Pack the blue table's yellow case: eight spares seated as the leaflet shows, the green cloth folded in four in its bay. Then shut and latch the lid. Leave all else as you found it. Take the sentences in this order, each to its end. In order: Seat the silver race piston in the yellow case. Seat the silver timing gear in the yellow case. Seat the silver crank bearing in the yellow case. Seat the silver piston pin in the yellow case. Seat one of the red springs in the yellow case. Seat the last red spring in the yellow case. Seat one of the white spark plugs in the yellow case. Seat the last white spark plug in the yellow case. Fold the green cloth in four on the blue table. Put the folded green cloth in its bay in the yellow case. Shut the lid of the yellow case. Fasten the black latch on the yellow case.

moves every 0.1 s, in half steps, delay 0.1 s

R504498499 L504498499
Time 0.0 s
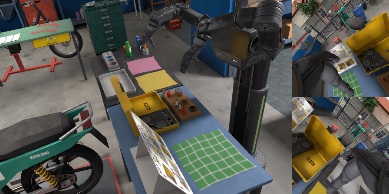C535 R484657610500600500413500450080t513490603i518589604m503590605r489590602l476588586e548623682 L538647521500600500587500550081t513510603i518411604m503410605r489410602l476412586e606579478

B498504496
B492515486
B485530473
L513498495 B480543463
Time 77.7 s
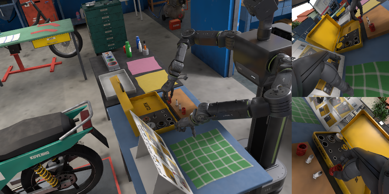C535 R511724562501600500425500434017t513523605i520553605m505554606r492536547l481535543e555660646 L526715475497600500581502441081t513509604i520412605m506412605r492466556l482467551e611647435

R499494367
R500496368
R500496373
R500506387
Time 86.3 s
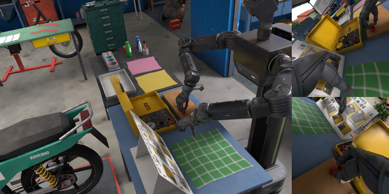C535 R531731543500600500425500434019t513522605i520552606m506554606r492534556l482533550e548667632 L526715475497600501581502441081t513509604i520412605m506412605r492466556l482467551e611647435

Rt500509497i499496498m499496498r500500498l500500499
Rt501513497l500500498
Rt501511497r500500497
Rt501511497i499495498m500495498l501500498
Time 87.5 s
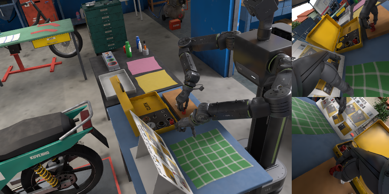C535 R531731543500600500425500434017t513523605i520552605m505554605r492534550l483533545e548667632 L526715475497600501581502441081t513509604i520412605m506412605r492466556l482467551e611647435

R457456479
R429460466
R406470455r499501499l500501500
R400488453e476490438
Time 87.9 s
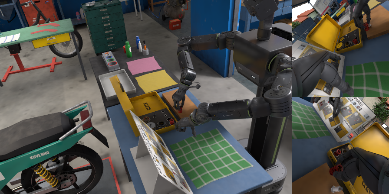C535 R524725539501600500425500434017t513523605i520552605m505554605r492534548l482533543e547664630 L526715475497600501581502441081t513509604i520412605m506412605r492466556l482467551e611647435

R408506456e479494442
R431520467
R457532481
R478530493
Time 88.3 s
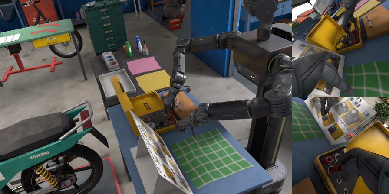C535 R510726532501600500425501434017t513523605i520552605m505554605r491534548l482534543e543663621 L526715475497600501581502441081t513509604i520412605m506412605r492466556l482467551e611647435

hold
R500510500
hold
hold
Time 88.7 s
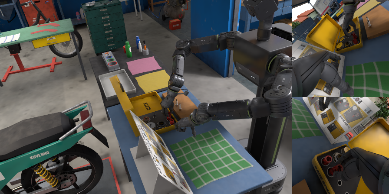C535 R508729532500600500425500434017t513523605i520552605m505554605r491534548l482534543e543665618 L526715475497600501581502441081t513509604i520412605m506412605r492466556l482467551e611647435

hold
R503498501503500501500
R502500499
R502500499505500502500
R501502497505500502500
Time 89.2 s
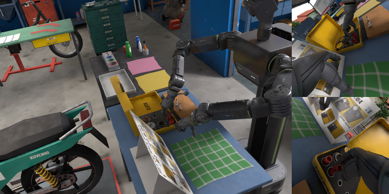C535 R508729531500600501425500434017t513523605i520552605m505554605r491534548l482534543e543665618 L526715475497600501581502441081t513509604i520412605m506412605r492466556l482467551e611647435

R502506499
R502512499
R503518501
R503520501
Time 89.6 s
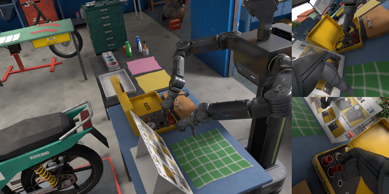C535 R508730531499600503425501434017t513523605i520552605m505554605r491534548l482534543e543665616 L526715475497600501581502441081t513509604i520412605m506412605r492466556l482467551e611647435

R503518501
R503516501
R503512501
hold
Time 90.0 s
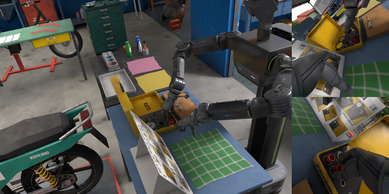C535 R508734531499600503425501434017t513523605i520552605m505554605r491534548l482534543e543667616 L526715475497600501581502441081t513509604i520412605m506412605r492466556l482467551e611647435

hold
hold
hold
Rt501505499i499497499m500497499
Rt500499500i500499500m500499500
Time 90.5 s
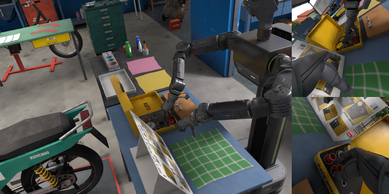C535 R508735531499600503425501434017t513523605i520552605m505554605r491534548l482534543e543668616 L526715475497600501581502441081t513509604i520412605m506412605r492466556l482467551e611647435

Ri500501500m500501500
Rt500499500i500502500m500502500
Rt500499500i500503500m500503500
Rt500498500i500503500m500503500
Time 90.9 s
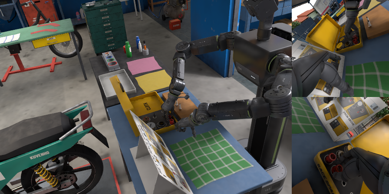C535 R508735531499600503425501434021t513521605i520553606m505555606r491534548l482534543e543668616 L526715475497600501581502441081t513509604i520412605m506412605r492466556l482467551e611647435

Rt500494500i500509500m500507500r500500502l500500501
Rt500496500r500499503l500499504
Ri500506500
Rr500500505
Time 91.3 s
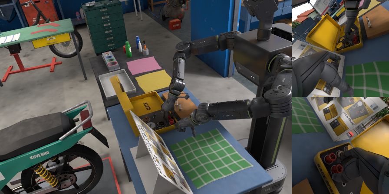C535 R508735531499600503425501434032t513517605i520561606m505562606r491534550l482533546e543668616 L526715475497600501581502441081t513509604i520412605m506412605r492466556l482467551e611647435

Rr500500504
Rl500500501
R501490502r500500502l500500501
R501478504l500500501
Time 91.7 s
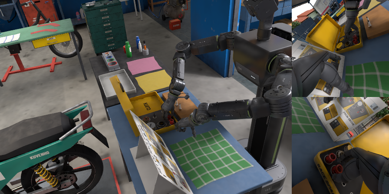C535 R508735531499600503425501434033t513516605i520562606m505563606r492534554l482533548e543668616 L526715475497600501581502441081t513509604i520412605m506412605r492466556l482467551e611647435

R507458513t500502500i500498500m500497500l501500502
R514440529t500507499i500497499m500497499l501500501
R528434554t500503500i500497500m500497500l501500501
R539442580t500503499m500498499e523466583
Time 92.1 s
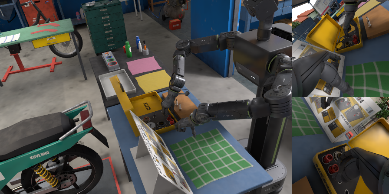C535 R509728533499600503425501434028t513520605i520560605m505560605r492534555l482533549e543665618 L526715475497600501581502441081t513509604i520412605m506412605r492466556l482467551e611647435

R549458602497500499500t500506499i499497500m500496499r500500499l500500499e537468604
R553468613t500501500i500499500m500499500r500500501l500500501
R555476612497500497500t500504499i500498499m500498499r500500499l500500499
R553478607t500497501i501500500m500500501r500500501l500500501
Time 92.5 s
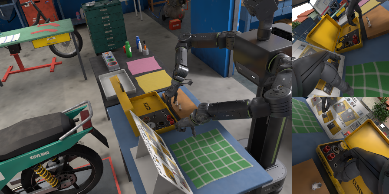C535 R516721549499600501425500434022t513523604i520558605m505558605r492534555l482533549e548660634 L526715475497600501581502441081t513509604i520412605m506412605r492466556l482467551e611647435

R544488588
R531502563499500498500i500500501
R519512536t500499500
hold
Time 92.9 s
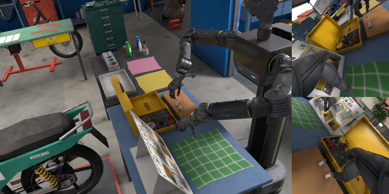C535 R522719562500600500425500434024t513521605i520558606m505557605r492534556l482533550e557658649 L526715475497600501581502441081t513509604i520412605m506412605r492466556l482467551e611647435

R505506507
hold
hold
hold
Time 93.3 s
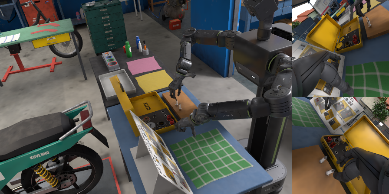C535 R523721564500600500425500434023t513521605i520557606m505557605r492534556l482533550e559659650 L526715475497600501581502441081t513509604i520412605m506412605r492466556l482467551e611647435

R504512499
R504528499
R504546499
R503556501
R503556501
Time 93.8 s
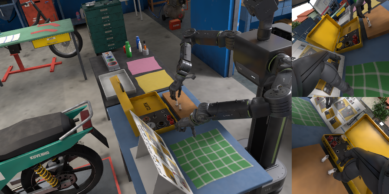C535 R523724564500600500425500434023t513521605i520557606m505557605r492534556l482533550e559660650 L526715475497600501581502441081t513509604i520412605m506412605r492466556l482467551e611647435

R503548501498500501500
R502530499
hold
R502504499
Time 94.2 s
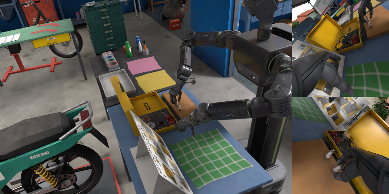C535 R523732564500600500425500434023t513521605i520557606m505557605r492534556l482533550e558664649 L526715475497600501581502441081t513509604i520412605m506412605r492466556l482467551e611647435

hold
hold
Rt500503500i500495500m500497500
Rt500505500i500493500m500494500
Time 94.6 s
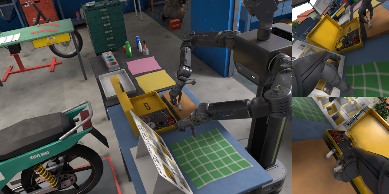C535 R523733564500600500425500434023t513521605i520557606m505557605r492534556l482533550e558664649 L526715475497600501581502441081t513509604i520412605m506412605r492466556l482467551e611647435

Rt500505500i500493500
Rt500505500i500493500m500494500
Rt500504500i500493500m500494500
Rt500504500i500493499m500494500
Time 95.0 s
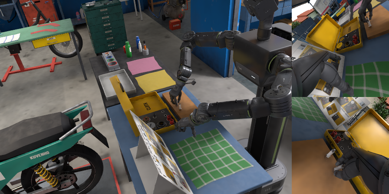C535 R523733564500600500425500434010t513527605i520549606m505551606r492534556l482533550e558664649 L526715475497600501581502441081t513509604i520412605m506412605r492466556l482467551e611647435

Rt500505500i500494499m500494500
Rt500501499i499497499m500498499
Rt500506498i499497499m500497498r500500499l500500499
Rt501508497i499497499m500496497r500500497l501500498
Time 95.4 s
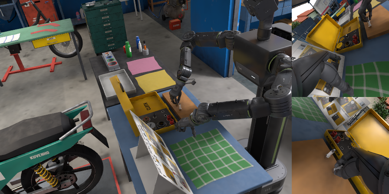C535 R523733564500600500425500434004t513528605i520543606m505547606r492534556l482533550e558664649 L526715475497600501581502441081t513509604i520412605m506412605r492466556l482467551e611647435

hold
Rt501508498i499496499l501500498
Rt500508498m499496498r500500498l500500498
Rr500500498
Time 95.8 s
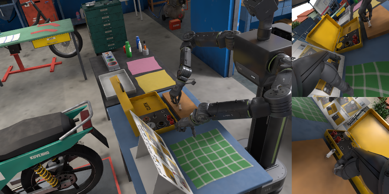C535 R523733564500600500425500434003t513529604i520543606m506547605r492533553l482533547e558664649 L526715475497600501581502441081t513509604i520412605m506412605r492466556l482467551e611647435

hold
Rr500500498l500500498
hold
R503492501
R503484501r500501498l500501499
R503474501
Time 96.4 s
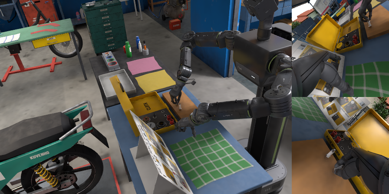C535 R523733564500600500425500434003t513530604i520543606m505547605r492533550l482533545e558664649 L526715475497600501581502441081t513509604i520412605m506412605r492466556l482467551e611647435

R502468499
R499460496e496476501
R495450493
R479448476r500501499
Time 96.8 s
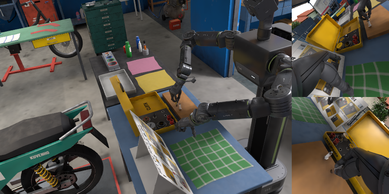C535 R523729564500600500425500434003t513530604i520543606m505547605r492534549l482534544e559662649 L526715475497600501581502441081t513509604i520412605m506412605r492466556l482467551e611647435

R457454451
R433468426
R419480410
R419494410
